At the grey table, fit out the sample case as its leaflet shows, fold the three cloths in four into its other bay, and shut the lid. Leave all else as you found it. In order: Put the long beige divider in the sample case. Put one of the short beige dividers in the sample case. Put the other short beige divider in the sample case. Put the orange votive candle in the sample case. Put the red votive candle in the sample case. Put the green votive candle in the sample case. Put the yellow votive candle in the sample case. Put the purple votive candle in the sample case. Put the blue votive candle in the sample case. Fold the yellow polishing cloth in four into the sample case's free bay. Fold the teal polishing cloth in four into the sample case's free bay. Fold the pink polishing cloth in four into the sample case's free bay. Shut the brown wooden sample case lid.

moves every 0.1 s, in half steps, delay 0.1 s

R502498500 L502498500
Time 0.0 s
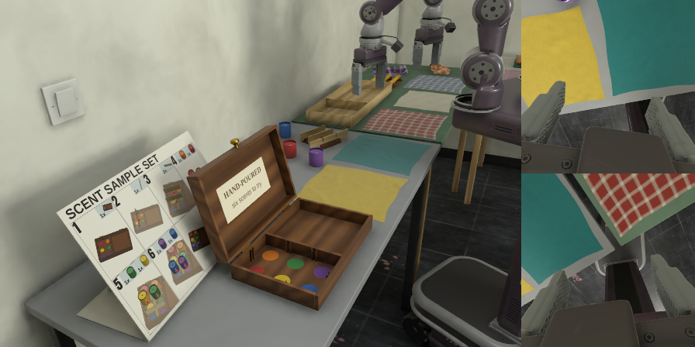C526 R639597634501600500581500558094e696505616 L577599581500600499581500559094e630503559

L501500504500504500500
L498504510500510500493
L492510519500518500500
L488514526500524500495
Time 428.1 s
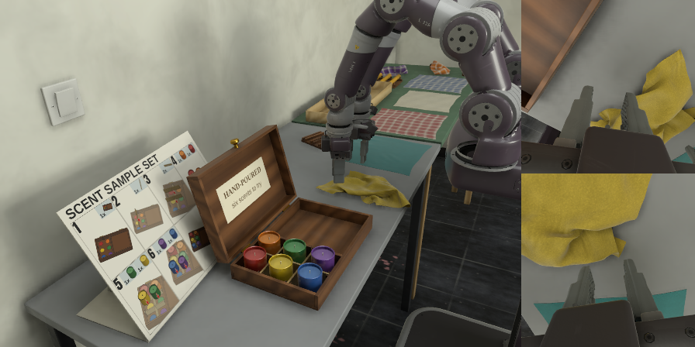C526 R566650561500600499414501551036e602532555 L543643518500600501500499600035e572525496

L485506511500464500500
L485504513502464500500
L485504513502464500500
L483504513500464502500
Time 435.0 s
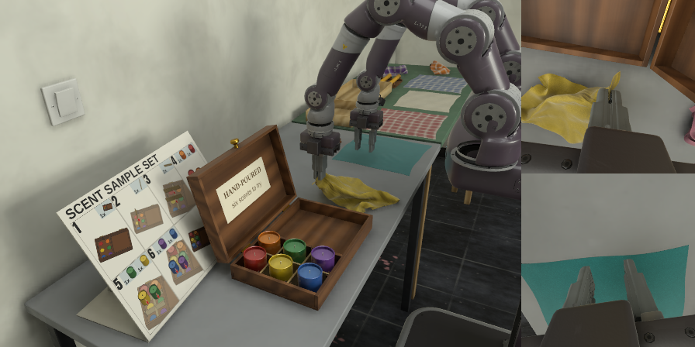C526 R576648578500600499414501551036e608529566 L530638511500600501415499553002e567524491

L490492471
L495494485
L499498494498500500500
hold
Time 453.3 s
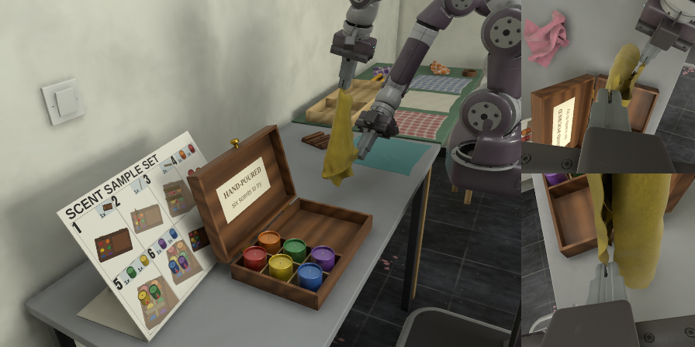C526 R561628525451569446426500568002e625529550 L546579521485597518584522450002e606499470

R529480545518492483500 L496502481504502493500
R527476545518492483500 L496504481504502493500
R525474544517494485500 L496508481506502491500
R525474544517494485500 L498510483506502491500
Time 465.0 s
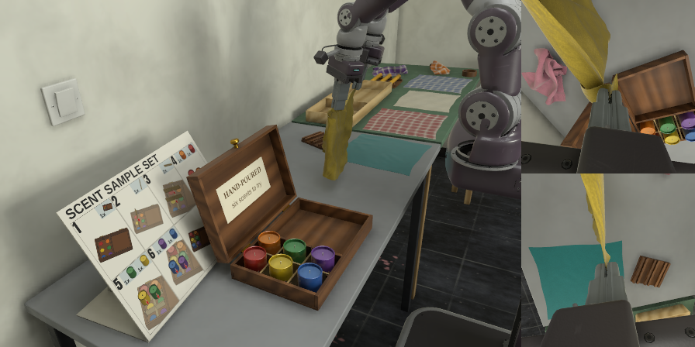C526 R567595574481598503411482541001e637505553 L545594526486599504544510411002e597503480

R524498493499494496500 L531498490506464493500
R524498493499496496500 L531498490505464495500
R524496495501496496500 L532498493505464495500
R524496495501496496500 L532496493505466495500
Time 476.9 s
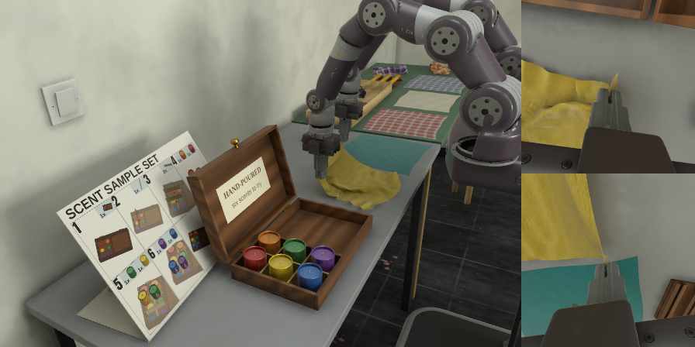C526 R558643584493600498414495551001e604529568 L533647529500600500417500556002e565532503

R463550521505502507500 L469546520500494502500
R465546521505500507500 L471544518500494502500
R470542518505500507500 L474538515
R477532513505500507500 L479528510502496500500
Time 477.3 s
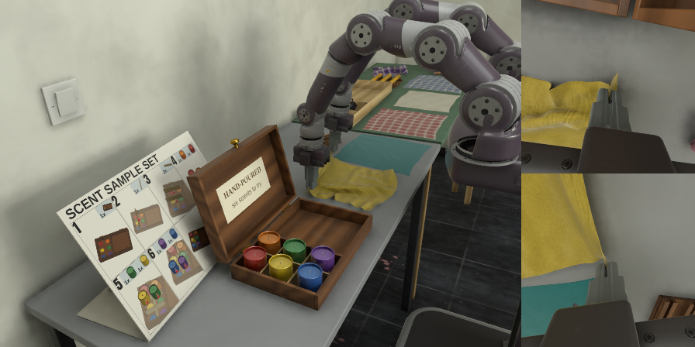C526 R550655589489599501414490551001e597543571 L526659533499600499415500553002e559545508

R483524511 L486522507
R488522510 L492518507
R488526510 L495518505500500502510
R488524508 L493512505
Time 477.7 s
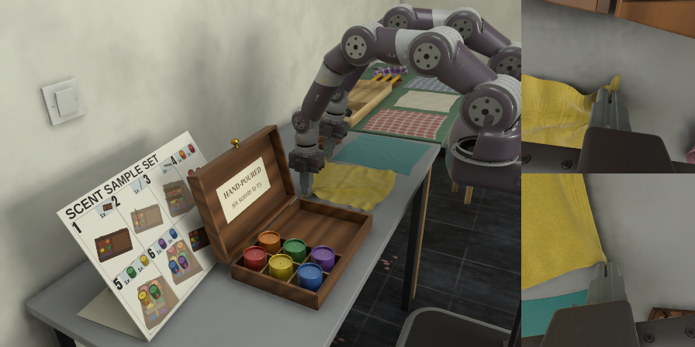C526 R547661591487599502415488551001e595549573 L523663534499600500414499552012e557550509

R489518506502500502511 L491504504500500500512
R489510506 L491500504
R490506506500500500517 L490500506502498500510
R488498508 L488500508
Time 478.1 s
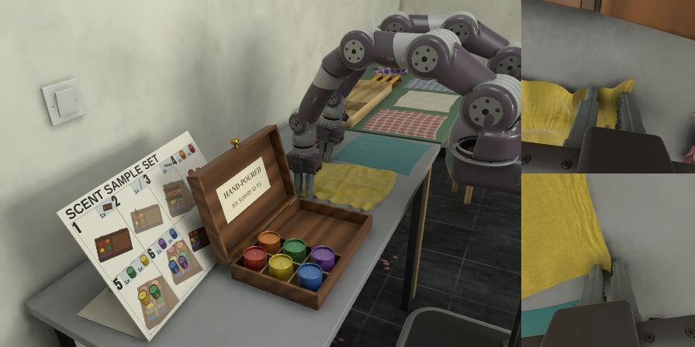C526 R544663593486599502415487551025e594552573 L521664535500600500414500552034e556551509

R488498508500500500508 L490498506
R490488506 L495488503
R495476503 L500478500
R505466495498500498500 L507466495
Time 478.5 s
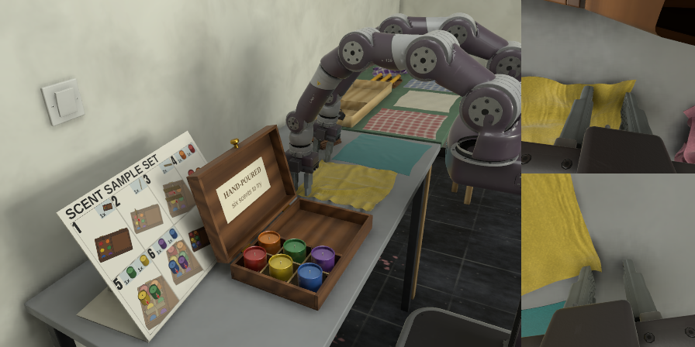C526 R542662594487599502415488551034e593554574 L519662537499600500414499551034e556552509

R517460487497500493500 L514458491500502500503
R532460476494500489500 L526456483
R544462467494500489500 L536460477
R552476456496500491500 L543474472
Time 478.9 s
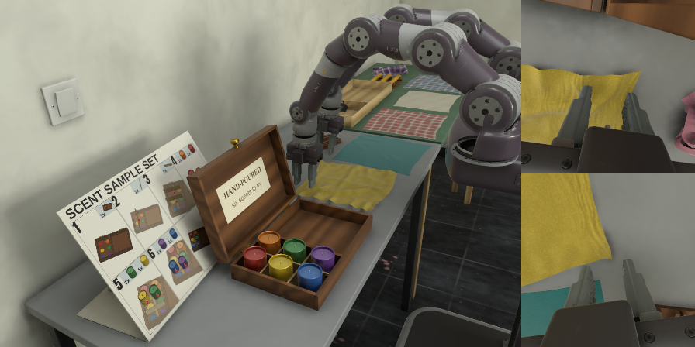C526 R546655591492600499414494551034e595547573 L523654534499600501414499552037e558544507

R556490449497500493500 L548488469
R559500443499500494500 L548496467
R559500445 L548500467
R558500447499500496500 L548500467
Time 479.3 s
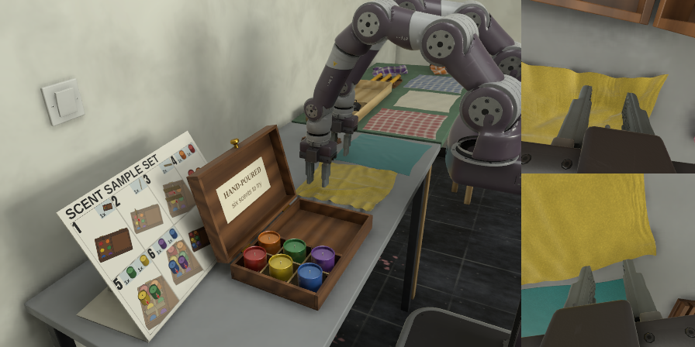C526 R559653579496600499414498551034e599537566 L534652527499600501414499552037e564535504

R556500449499500496500 L546498469
R549500455499500496500 L540498474
R541500462 L533500479498498500500
R531500472501500496500 L526500483
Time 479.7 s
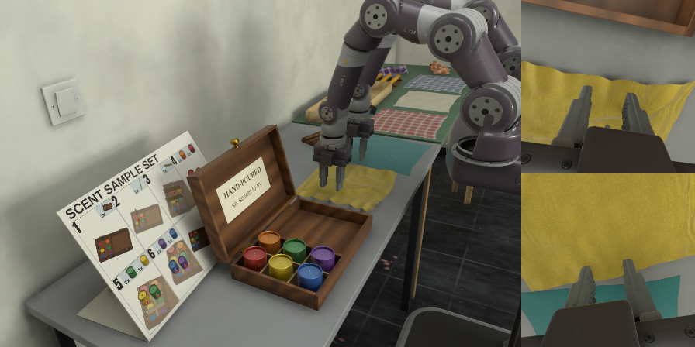C526 R568653571499600498414500551034e601534563 L541652522499600501414499552037e566532503

R525500479 L519500486
L510498492
R505498495
hold
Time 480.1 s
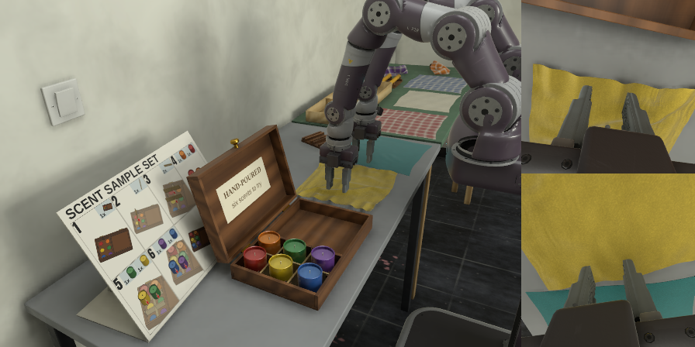C526 R572653567500600499414501551034e602532560 L545652520499600500414499551037e568531502

hold
R498508510 L498508510
R494518519 L496518520
R488526526 L494524527
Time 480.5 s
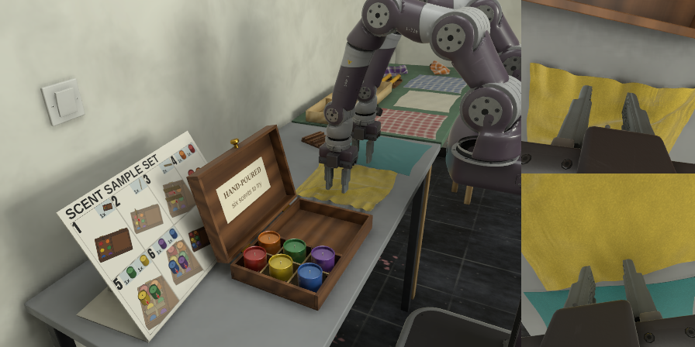C526 R571655569500600499414501551034e601534561 L544654522500600500414500551037e567533504

R487528530 L494528529
R490530527 L495532525
R494532519 L496532518
R498528510 L500528510
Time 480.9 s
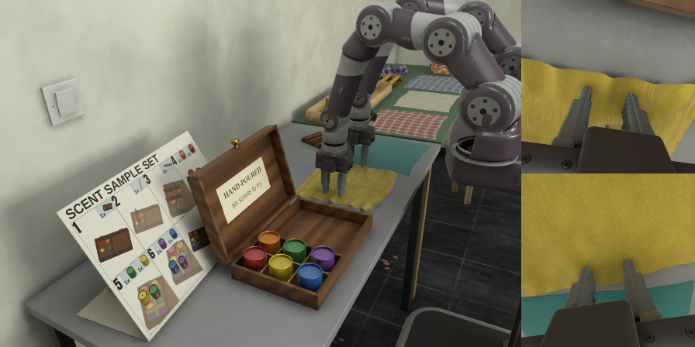C526 R569661574500600498414501551034e598539565 L542660527500600500414500551037e565538507

R500522502 L502522502
R500512500 L502512498
hold
L500504498500500500497
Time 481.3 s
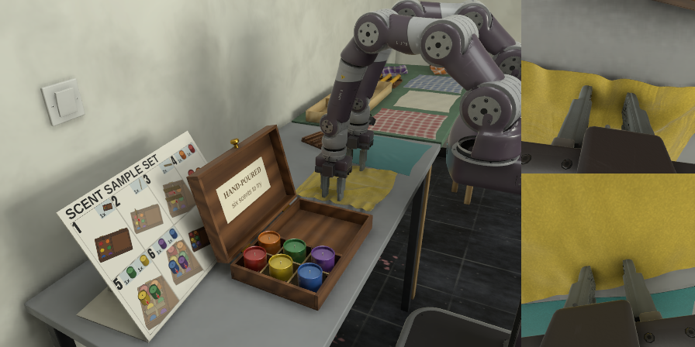C526 R569664575500600499414500551034e597543566 L542664528499600500414500551037e564542509

hold
hold
hold
R502506498498500500493 L500504500502502502493
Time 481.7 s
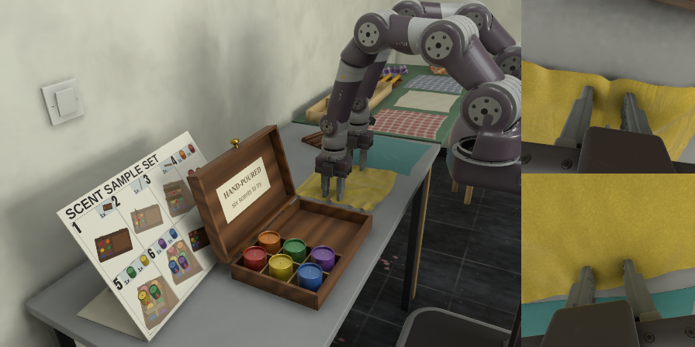C526 R569664575500600499414501551034e597543566 L542664528500600500414500551034e564543509

hold
hold
hold
R505506497500500500492 L500504500500500500492
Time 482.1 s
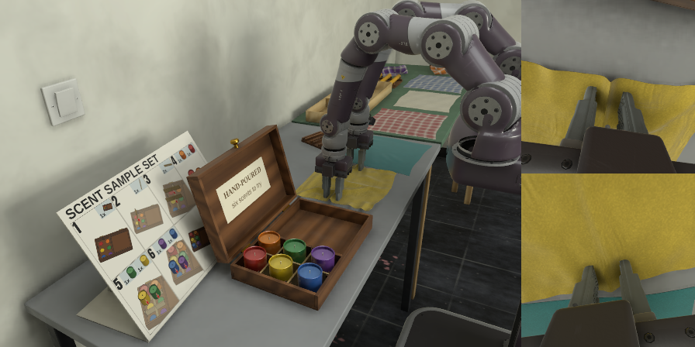C526 R568664575500600499414501551027e597543566 L542664528499600500414499552027e564542509

hold
hold
L502504498
R505506497498500500494 L502504498502500500493
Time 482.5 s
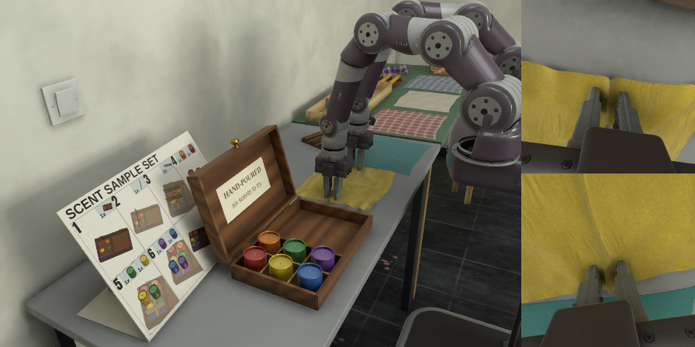C526 R569664575500600499414500551020e597543566 L542664528500600500414500552020e564543509

hold
R502506498
hold
R502506498500500500494 L500504500500500500495
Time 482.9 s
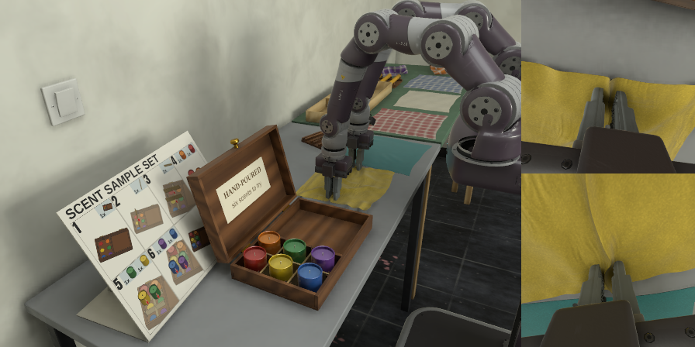C526 R569664575500600499414501551014e597543566 L542664528500600500414500552013e564542509

hold
R504506499498500500503
hold
R502506498500500500495 L502504498502500502495
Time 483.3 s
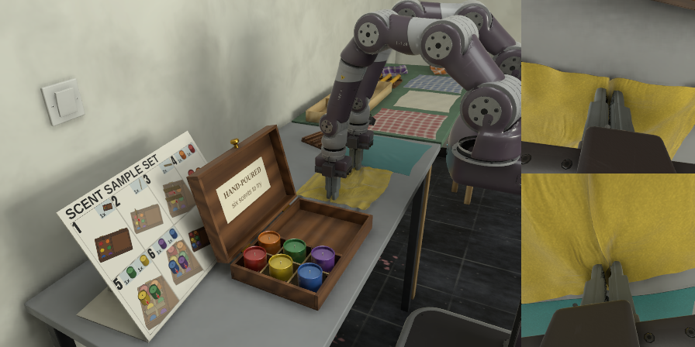C526 R569664575500600498414501551008e597543566 L542664528500600500414500552007e564543509

hold
L502504498
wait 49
R505492497498504500500 L498490500500502498500
R507476495498506500500 L495472503500506498500
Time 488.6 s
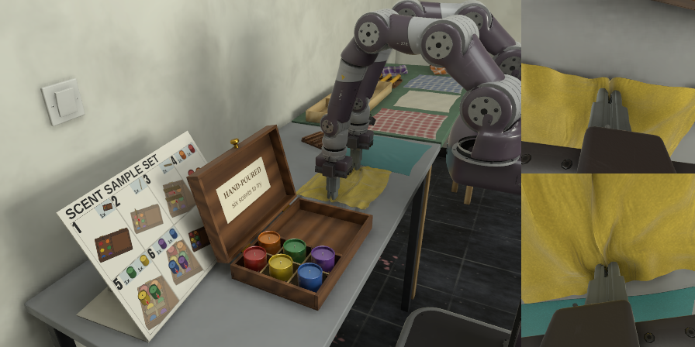C526 R569664575500600499414501551002e597543566 L542664528499600500414499552002e564542509

R510450494500510500500 L490448506500510500500
R514432491500514500500 L490430508500514502500
R517424489500518500500 L487422514500518500500
R516424491500520500500 L484424517500520500500
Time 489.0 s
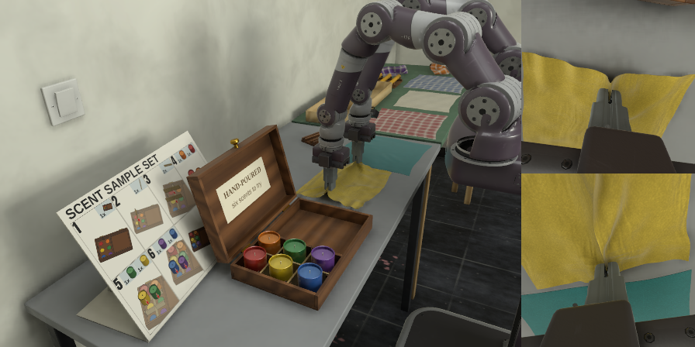C526 R571653574500600498419501559002e603532564 L540652530499600501419499559002e567533506

R516424493500524500500 L481426522500522500500
R515426495500526500500 L480428526500526500500
R515430495498530500500 L480430535500530500500
R515438495498532498500 L479436542500532500500
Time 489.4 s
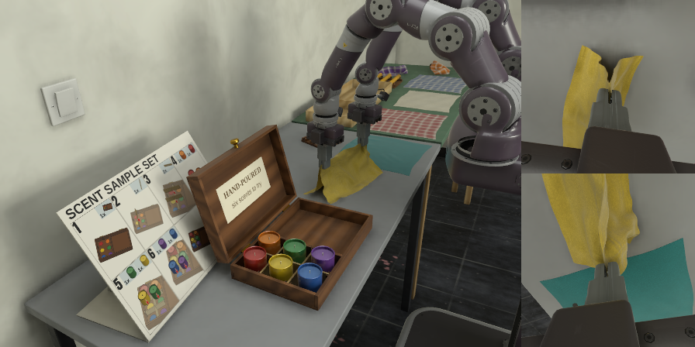C526 R573638572499600499430500572002e612520561 L535637535499600501431499572002e570526504

R515448499500536498500 L477448550500534500500
R512458501500536500500 L476460556500536500500
R510470502498536500500 L477472560500538500500
R510480502498536500500 L481480559500536500500
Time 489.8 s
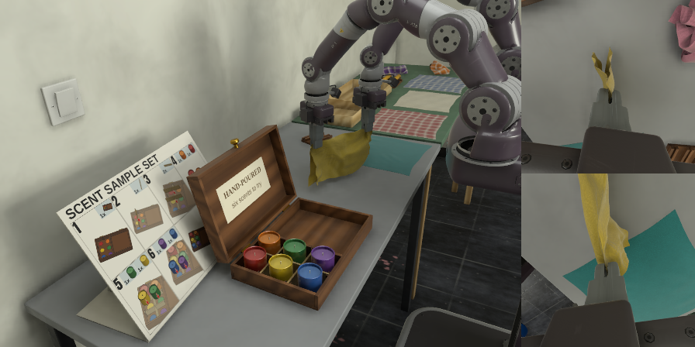C526 R576627572499600499451500587002e618514559 L530627546499600500451499587002e570528508

R508490500500532500500 L485490552500532500500
R508498500500526500500 L491498543502526500500
R506502499500520498500 L493500533502520500500
R504500499500514498500 L495500523502514500500
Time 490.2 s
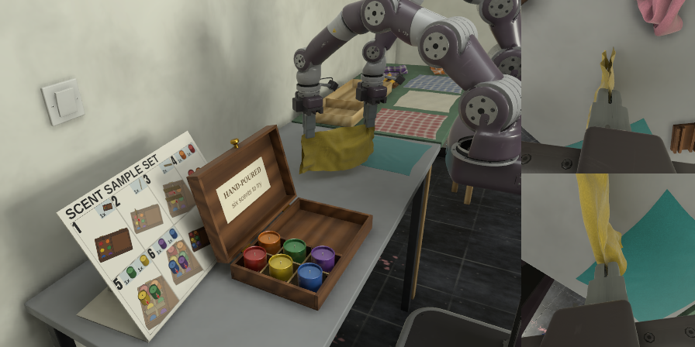C526 R577626573499600499471501596002e619513559 L527625556500600500471500596002e568534513

R503500497500508500500 L497500512
hold
R502498498
L503498497500502502500
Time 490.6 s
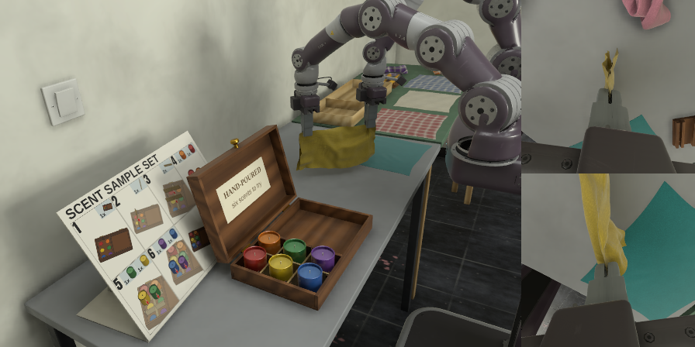C526 R578626573499600499476501597002e619513559 L526625559500600501475499597002e568535513

hold
L502500498500500500500
hold
hold
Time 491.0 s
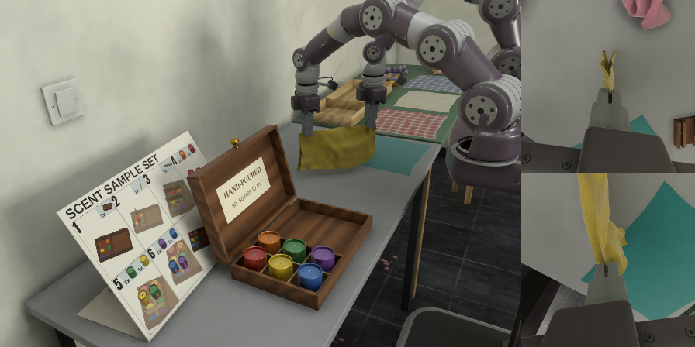C526 R578626573499600499476501597002e619513559 L526626559500600501476499597002e568535514

hold
R503498497
hold
hold
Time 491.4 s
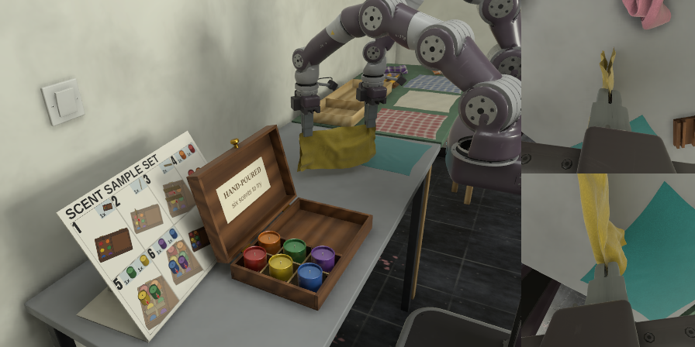C526 R578626572499600499476501597002e619513559 L526626559500600501476499597002e568535514

hold
hold
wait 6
R504512493 L501510494
R505526487 L505526487
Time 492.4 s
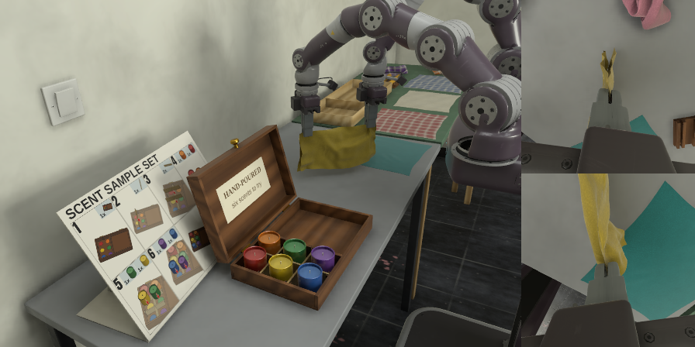C526 R578627572499600499476501597002e619513559 L526626558500600501476499597002e568535514

R505538478 L507538477
R506544471498500500500 L507542469498500500500
R510542461496500499500 L508542461496500499500
R512538455496500499500 L511538457496500499500
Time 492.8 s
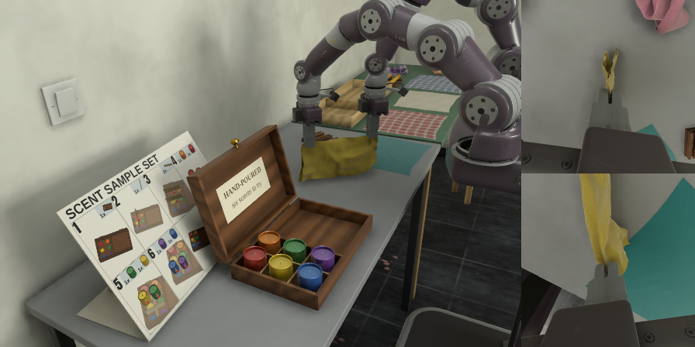C526 R579636566500600498476502597002e614518558 L527635553500600499476501597002e567537513

R514536452494500499500 L514534454496500499500
R513534452494500501500 L513534452494500501500
R514534454494500501500 L513536452494500501500
R514536454494500499500 L512536454494500499500
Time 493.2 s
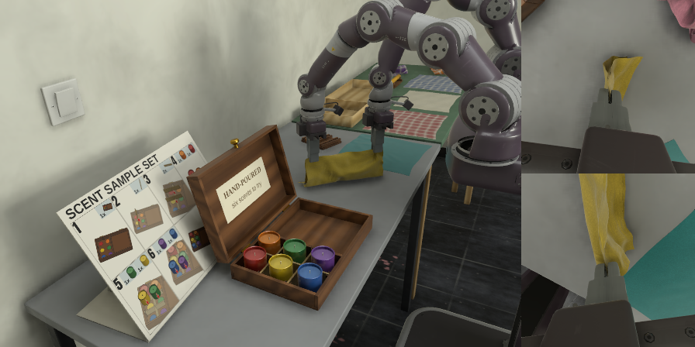C526 R582644557500600494476506597002e610522554 L530643543500600496476504597002e566537511

R512536454494500499500 L512536455494500499500
R510538455494500499500 L512538455494500499500
R511538457 L512538455496500499500
R511538457496500501500 L511540457496500499500
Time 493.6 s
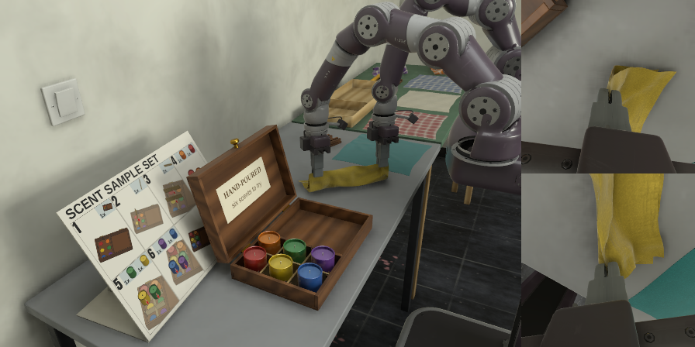C526 R584652547502600491476509597002e605528550 L532651534502600492476508597002e564539509

R511538459494500501500 L511538459496500499500
R510536461 L510536461496500499500
R509530467496500499500 L509530467496500501500
R507522475 L508524473
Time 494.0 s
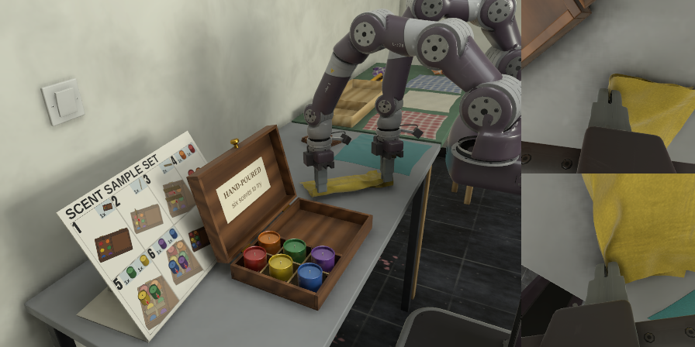C526 R586659540502599488476512596002e604534547 L534658527503599490476510596002e562542508

R506512483 L506512483498500500500
R505504487498500502518 L505504487500500500518
R505500487 L505500487
R505498485500500500516 L506498483500500500523
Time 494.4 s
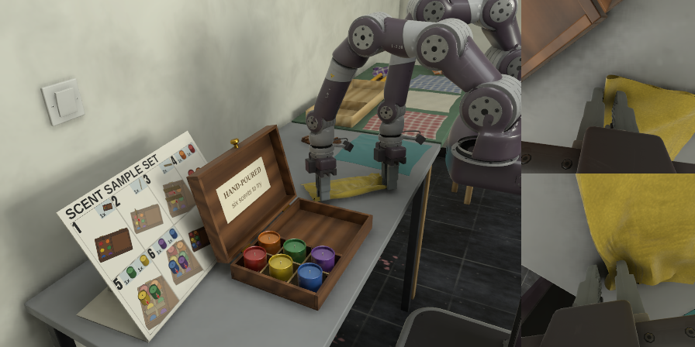C526 R587662537502599487476513596020e604537544 L535661523502599489476511596020e561544508

R504498480500500500500 L506498481
R507498477500500500504 L507498479500500500504
R507498475 L507498477
R507494477 L507494477
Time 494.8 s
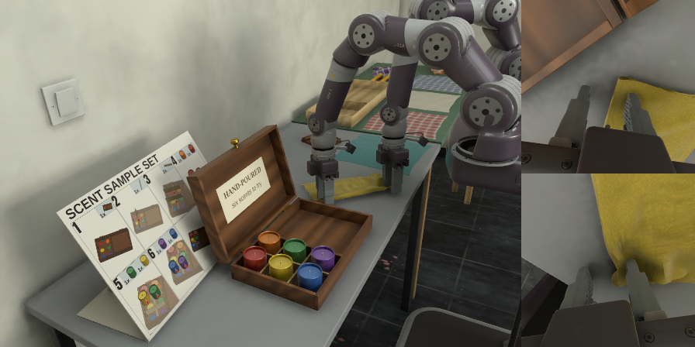C526 R588662532502599488476513596040e605537540 L536661518503599489476511596040e561542505

R506486483 L506484483
R504476491 L504474489
R505466497 L503466497
R504460501504500501500 L502460500504500501500
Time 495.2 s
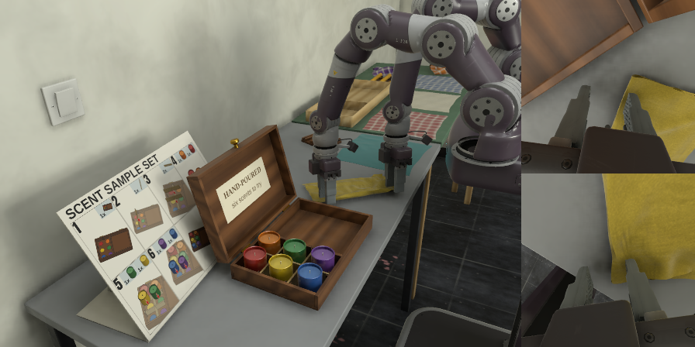C526 R589657529502599487476513596040e606533539 L537657516503599489476511596040e562538503

R502456502506500501500 L502454502506500501500
R502454500506500501500 L502452500506500501500
R502460500504500501500 L502460500504500501500
R502472500504500501500 L502472500502500500500
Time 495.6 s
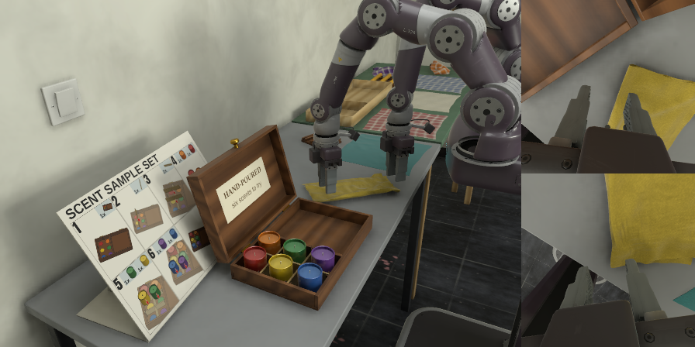C526 R588649530501600491476509597040e608526538 L537649516501600493476507597040e564532500

R502486500 L502484500
hold
hold
hold
R500498508500492500500 L502498500502508500500
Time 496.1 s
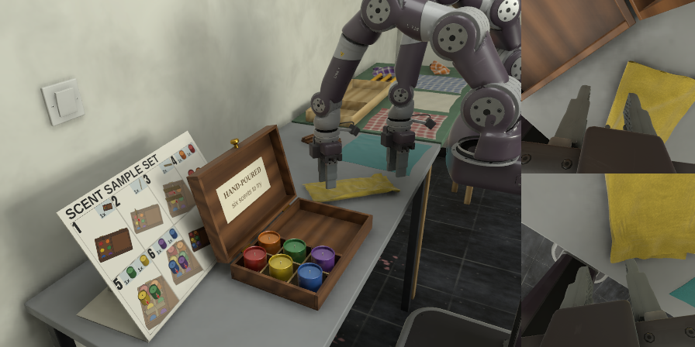C526 R588647530501600492476508597040e609522537 L537646516502600494476506597040e566529499

R497498516502484500500 L503498503502516500503
R495498525502478500500 L505498505502526500500
R493500531502472502500 L505500505502532500500
R490500535503468503500 L505498505504536501500
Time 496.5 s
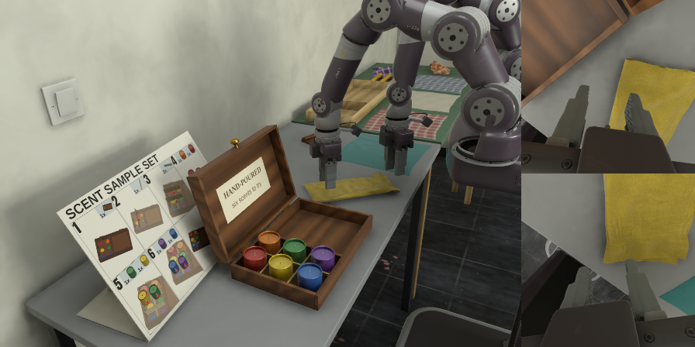C526 R588646533502600493467507594040e608522539 L537646517501600495486505599043e566529499

R490498535503466503497 L505498507504536501500
R492498535504466501500 L507498508504536501500
R492498537504466501500 L507498506502536500504
R490500537503466503500 L507498506502538500500
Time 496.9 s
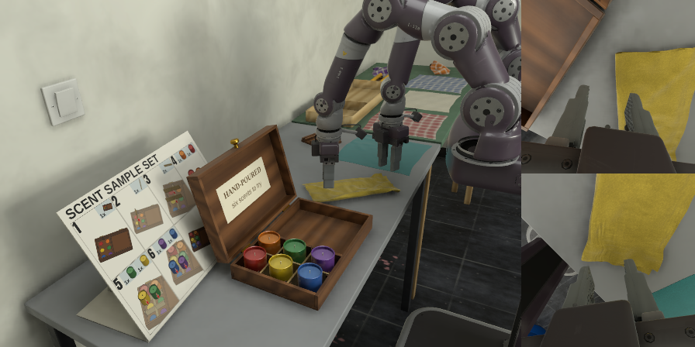C526 R585646540502600495445505583037e608523543 L538646518500600497512503599043e567528499

R490500537503466503500 L505498505502538498503
R490498537503466503500 L507498506504538499500
R488498534503466503500 L507498506504536499500
R487500532503466503500 L511500506502536500500
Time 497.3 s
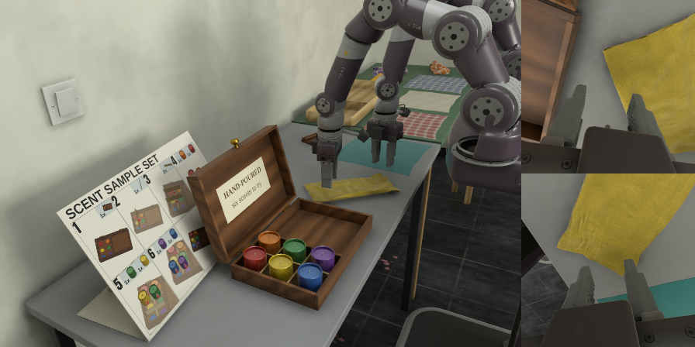C526 R582647549501600497424503565037e607524549 L539646519500600500542500591049e567528499

R482502529503468503500 L515502507500536500500
R474502525502468502500 L521502509500538500500
R471504522502468500500 L525504509500538500500
R469504520500468500500 L529504508500538500500
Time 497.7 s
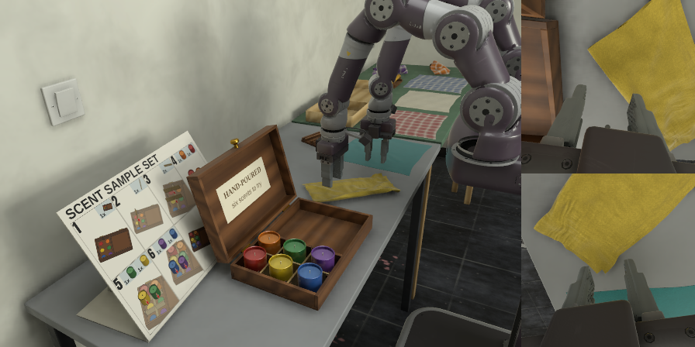C526 R578647554500600498412501547037e606525552 L541646521500600500562500578049e568528500

R467504520500468500500 L531506509500536500500
R467504520502468502500 L531506509500536500500
R468506518502468502500 L529504508500538500500
R468506518500470500500 L529504508500538500500
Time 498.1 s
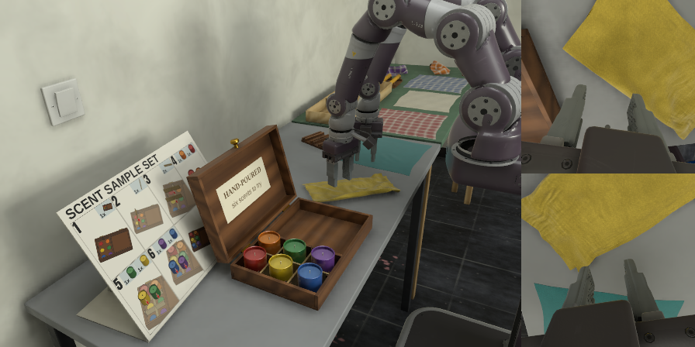C526 R571648558501600498403501525037e603528554 L547648523500600500581500559049e571528502

R468506518500470500500 L531506509500536500500
R466506515502470502500 L530508511500534498500
R465508511502472502500 L528508512500532498500
R464512498500474500500 L528514514500528500500
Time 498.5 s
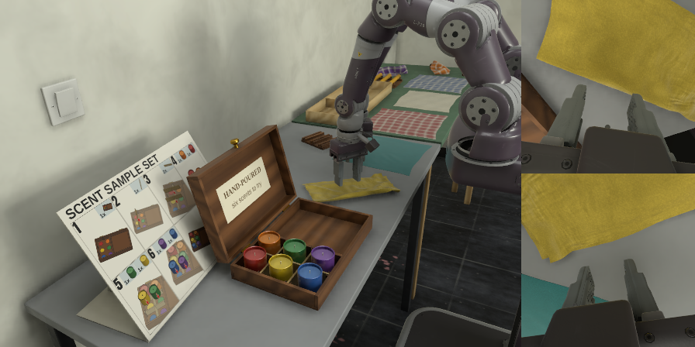C526 R564650562501600498400501502037e599533556 L553649525501600500594499535049e573528505

R464518488500478500500 L529518518502522500500
R468516485500484502500 L523516517502516500500
R478512487500490502500 L517512514500512500500
R490506492 L511506506
